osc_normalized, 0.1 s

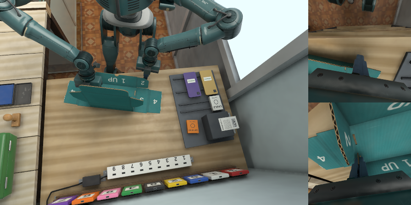R 492 -102 29, 40 0 -92, 0 100 0, 2. L 352 151 34, 17 -7 -98, 3 100 -6, 0. Base. Camera 761 161 836, -32 6 -95, -9 99 9

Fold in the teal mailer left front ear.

[0.000, 0.000, 0.000, 0.000, 0.000, 0.000, 1.00, 0.091, 0.011, -0.001, -0.025, 0.018, 0.000, 0.98, 0.000, 0.000, 0.000]
